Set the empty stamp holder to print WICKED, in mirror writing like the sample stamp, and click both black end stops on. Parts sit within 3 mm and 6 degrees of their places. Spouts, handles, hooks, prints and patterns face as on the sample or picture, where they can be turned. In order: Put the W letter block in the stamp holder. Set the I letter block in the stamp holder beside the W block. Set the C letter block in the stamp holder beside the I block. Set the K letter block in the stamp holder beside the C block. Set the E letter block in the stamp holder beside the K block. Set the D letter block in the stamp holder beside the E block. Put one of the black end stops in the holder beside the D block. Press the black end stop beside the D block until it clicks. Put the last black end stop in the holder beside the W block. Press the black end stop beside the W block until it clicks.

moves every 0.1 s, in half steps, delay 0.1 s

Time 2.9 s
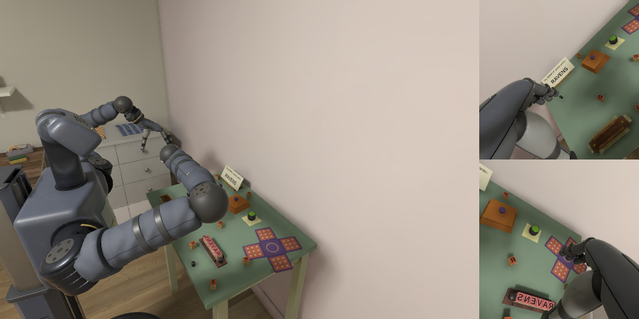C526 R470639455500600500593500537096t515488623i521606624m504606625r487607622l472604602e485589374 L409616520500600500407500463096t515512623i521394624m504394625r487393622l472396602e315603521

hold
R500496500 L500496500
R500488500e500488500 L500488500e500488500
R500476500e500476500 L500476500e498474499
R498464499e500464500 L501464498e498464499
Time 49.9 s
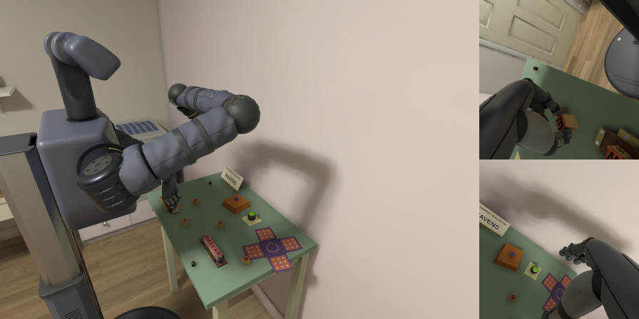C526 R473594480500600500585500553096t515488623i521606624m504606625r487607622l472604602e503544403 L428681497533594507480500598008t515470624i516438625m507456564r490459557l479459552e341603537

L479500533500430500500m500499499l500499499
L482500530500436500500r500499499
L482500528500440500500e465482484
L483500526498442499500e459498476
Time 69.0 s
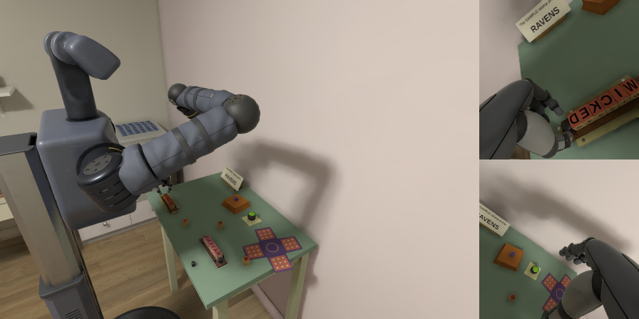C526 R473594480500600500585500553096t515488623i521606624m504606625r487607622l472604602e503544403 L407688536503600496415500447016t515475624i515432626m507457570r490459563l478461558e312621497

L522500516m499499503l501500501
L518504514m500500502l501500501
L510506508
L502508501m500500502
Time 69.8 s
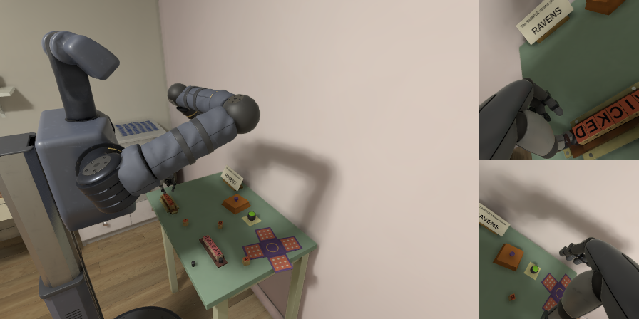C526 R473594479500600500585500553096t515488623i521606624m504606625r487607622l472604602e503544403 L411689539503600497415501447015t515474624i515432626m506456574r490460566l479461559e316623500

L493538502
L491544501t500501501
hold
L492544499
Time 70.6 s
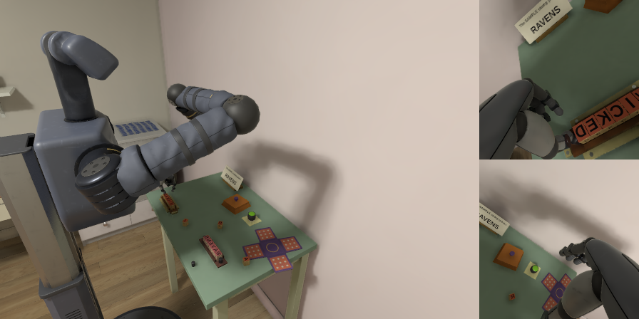C526 R473594479500600500585500553096t515488623i521606624m504606625r487607622l472604602e503544403 L411689539502600496415499447015t516474623i515432626m506456574r490460566l479461559e317623501

L492512499t499501502
L495498503
L498486499t498503502
L502480486503502497500t498503501
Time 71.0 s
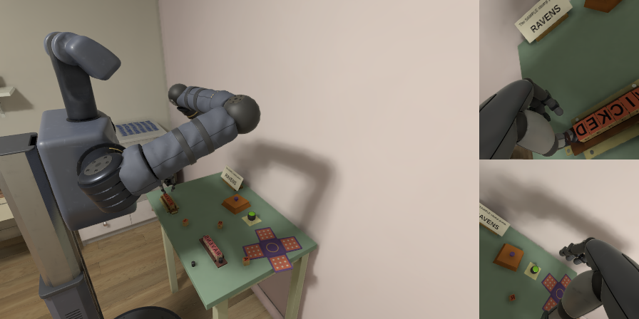C526 R473594480500600500585500553096t515488623i521606624m504606625r487607622l472604602e503544403 L410688539502600496415499447016t515474625i515432626m506456574r490460566l479461559e315622501

L513478468503508499500t500500499
L526484446502514501500
L537490426500520500500
L547496404500526500500
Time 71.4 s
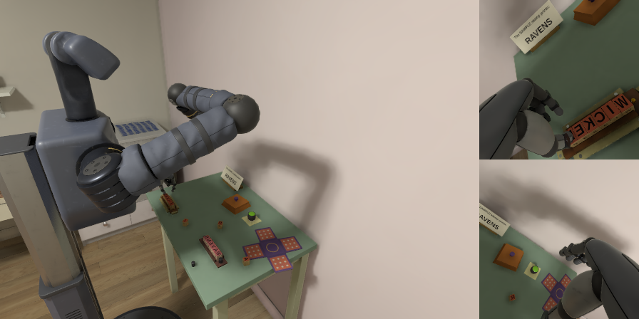C526 R473594480500600500585500553096t515488623i521606624m504606625r487607622l472604602e503544403 L415684528502600497410500455016t515474624i515432626m506456574r490460566l479461559e315623499

L553498389500530500500
L555500383502530501500
L555500383502530501500
L555500383500532500500
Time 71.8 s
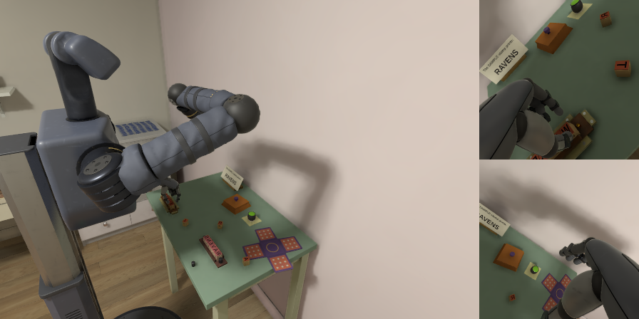C526 R473594480500600500585500553096t515488623i521606624m504606625r487607622l472604602e503544403 L427684500500600498402500479016t515474624i515432626m506456574r490460566l479461559e322631496

L555500383500532500500
L555502385500532500500
L555500385500530500500
L555500383500530500500
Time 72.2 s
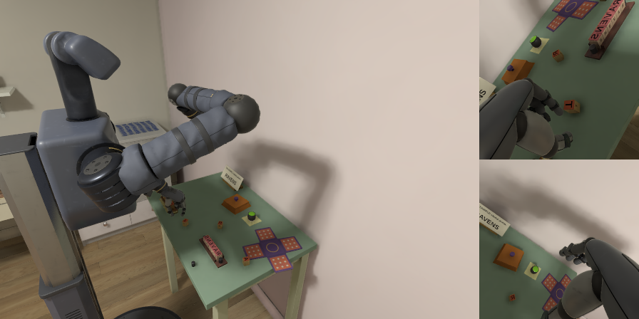C526 R473594480500600500585500553096t515488623i521606624m504606625r487607622l472604602e503544403 L437684479500600499400500499016t515474624i515432626m506456574r490460566l479461559e334642490

L555500383501532498500
L555500383501532498500
L555500383500530500500
L555500383500530500500e582534449
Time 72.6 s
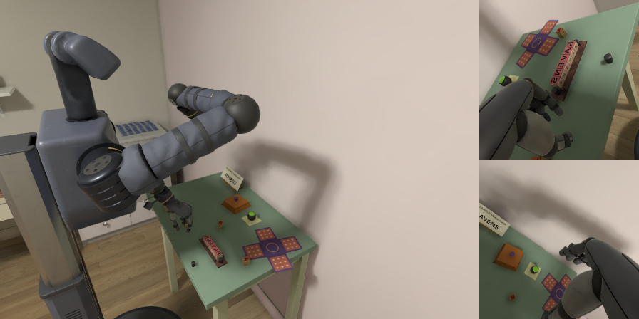C526 R473594480500600500585500553096t515488623i521606624m504606625r487607622l472604602e503544403 L448684453500600500403500522016t515474624i515432626m506456574r490460566l479461559e350652481

L554500387500530500500e582526456
L548502398500528500500e580516487
L540504416500524500500e571508496
L528508440498516499500e549504491
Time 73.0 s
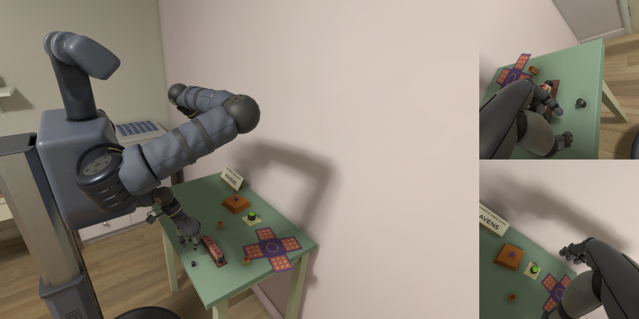C526 R473594480500600500585500553096t515488623i521606624m504606625r487607622l472604602e503544403 L458685431500600501409499542016t515474624i515432626m506456574r490460566l479461559e367656475

L518508459498510499500
L509508478498506499500
L504504489
L501502496
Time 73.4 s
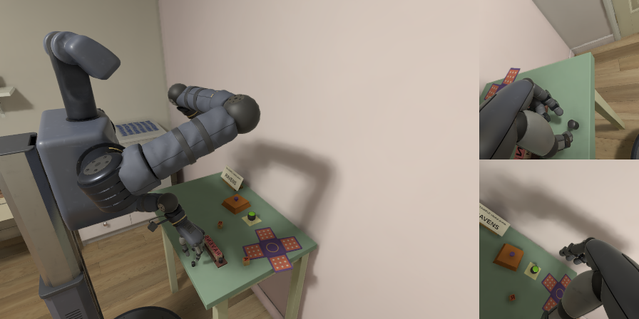C526 R473594480500600500585500553096t515488623i521606624m504606625r487607622l472604602e503544403 L461686425500600500412500547016t515474624i515432626m506456574r490460566l479461559e372656473

L501500498500500500500
hold
hold
L500512500
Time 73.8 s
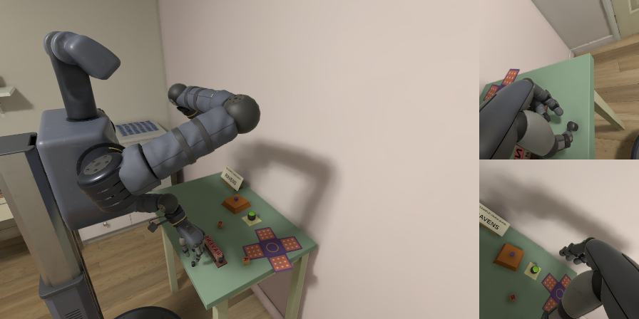C526 R473594480500600500585500553096t515488623i521606624m504606625r487607622l472604602e503544403 L461687425500600500412500547016t515474624i515432626m506456574r490460566l479461559e372656473

L500524500
L498530499
L500528500t500496500i500506499
L499522502t500495500i500507500
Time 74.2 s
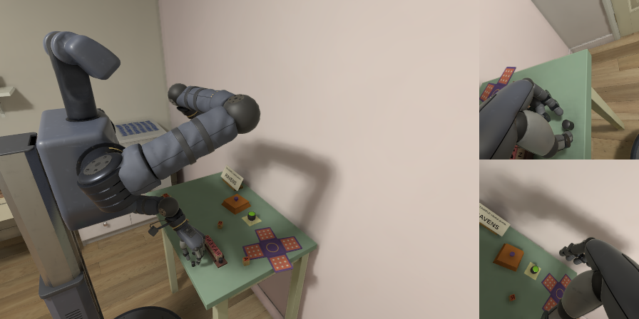C526 R473594480500600500585500553096t515488623i521606624m504606625r487607622l472604602e503544403 L461692425500600500412500547015t515474624i515433626m506456574r490460566l479461559e371656473

L500514500
Lt500496500i500505500
L500502500t500496500i501507500
Lt500496500
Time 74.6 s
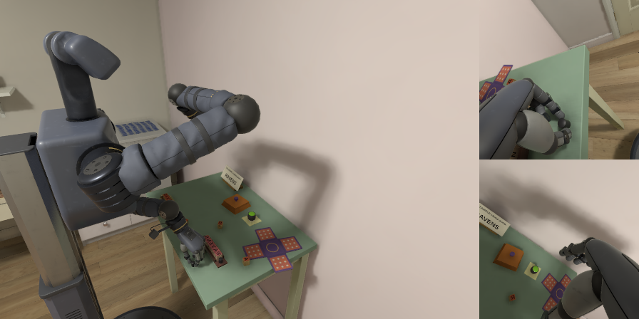C526 R473594480500600500585500553096t515488623i521606624m504606625r487607622l472604602e503544403 L461694425500600500412500547006t515469624i516440626m506456574r490460566l479461559e370656473

Lt500499500i500502500
Lt501494498i501507497r500500499
Lt501488496i502512495m500500497r500500497l500500498
L500498500t502483494i503516493
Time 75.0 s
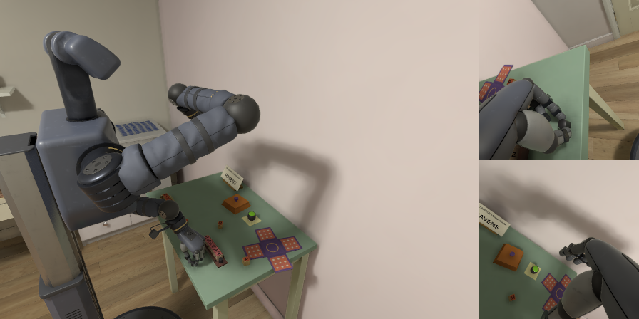C526 R473594480500600500585500553096t515488623i521606624m504606625r487607622l472604602e503544403 L461694425500600500412500547004t515468624i516443625m506456573r490460565l479461559e370656473

L500480500t501484495m500500497r500500497l501500497
L497460501501500498500t501484495m500500497r500500497
L494456511501496498500i502515495m500500497r500500497l501499498
L487464525500490500500m500500497r500500497l500500498
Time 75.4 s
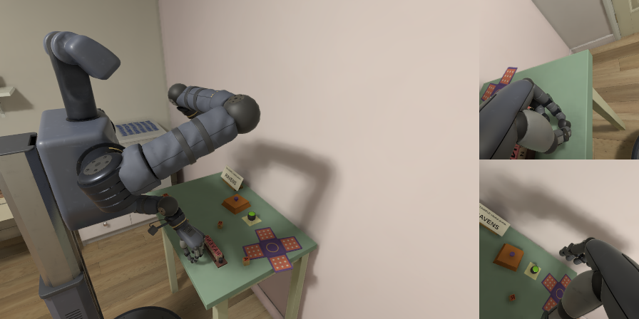C526 R473594480500600500585500553096t515488623i521606624m504606625r487607622l472604602e503544403 L460687426501600500411500546003t515467624i516443625m506456569r490460562l479460556e370656474

L475474549500482500500
L466484571500474500500m500500497r500500497l500500498
L458492589500468500500
L452498602499462502500
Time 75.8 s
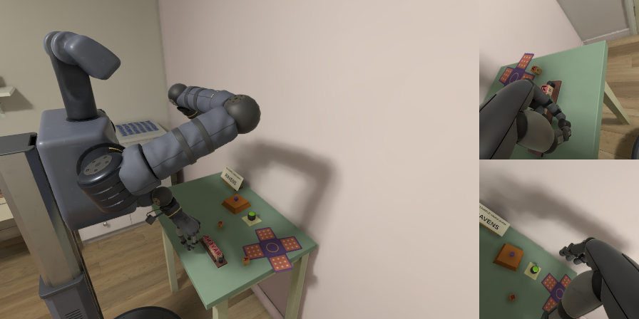C526 R473594480500600500585500553096t515488623i521606624m504606625r487607622l472604602e503544403 L454683440501600500404501529003t516467624i516443626m506455566r490460559l479460553e360654478

L448500607499460502500m500500497r500499498l500499498
L448500607500460500500
L450500606502460501500
L450500608502460501500r499499499l500499499
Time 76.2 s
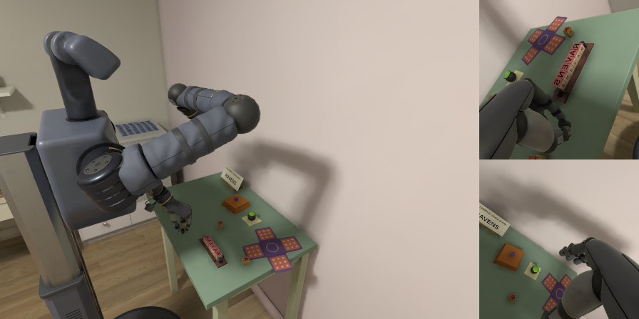C526 R473594480500600500585500553096t515488623i521606624m504606625r487607622l472604602e503544403 L444683463500600500400500500003t516467624i516443626m506455563r491459557l478459551e343649483

L450502608502460501500
L448502607500462500500
L448500605500462500500r500498500
L451500604502460501500
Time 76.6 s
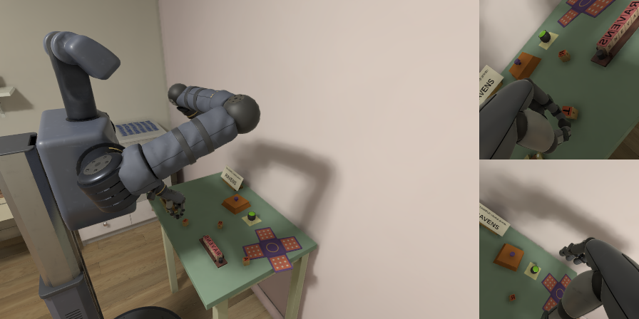C526 R473594480500600500585500553096t515488623i521606624m504606625r487607622l472604602e503544403 L433683487500600499404500471003t516467624i516443626m506455563r490458556l478458551e329641487

L457502593502464501500
L464502579502470501500
L472504558502478501500
L481504538502486501500
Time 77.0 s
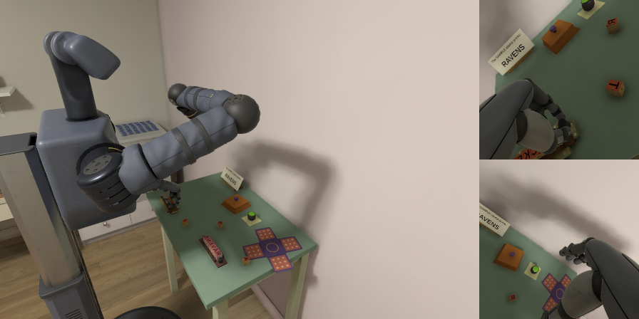C526 R473594480500600500585500553096t515488623i521606624m504606625r487607622l472604602e503544403 L425684504501600500413500450003t516467624i516443626m506455563r490457556l478458551e323636488

L489508522500492500500
L494512511
L499512504
L500508500502500501500
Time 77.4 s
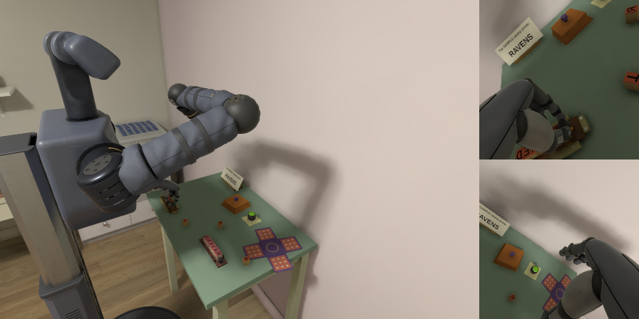C526 R473594480500600500585500553096t515488623i521606624m504606625r487607622l472604602e503544403 L424686507501600500415500447003t516467624i516443626m506455563r490457556l478458551e322635487

hold
hold
hold
L500506500
L499514502
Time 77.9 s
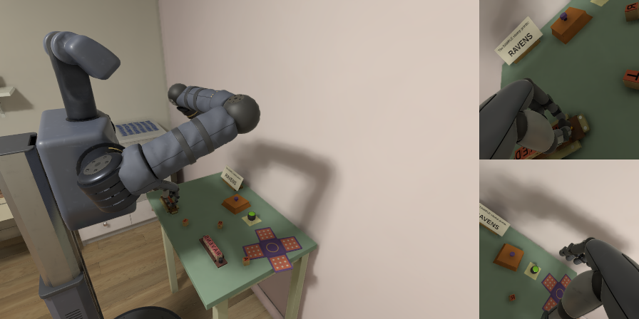C526 R473594480500600500585500553096t515488623i521606624m504606625r487607622l472604602e503544403 L424686507500600501415501447003t516467624i516443626m506455563r490457556l478458551e323636487

L499514502
L499512502
L497510501
L498508499
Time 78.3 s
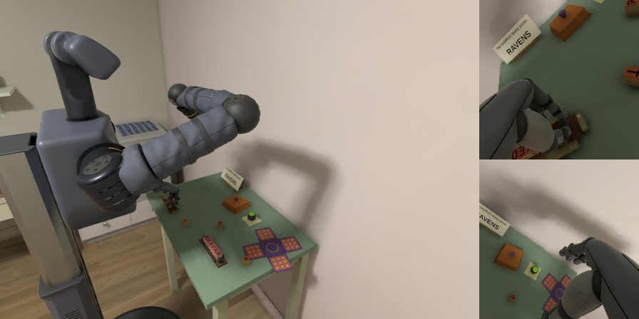C526 R473594480500600500585500553096t515488623i521606624m504606625r487607622l472604602e503544403 L424689508500600501415501447003t516467624i516443626m506455563r490457556l478458551e322636486

L500506500
L500508500
L500508500
L500506500
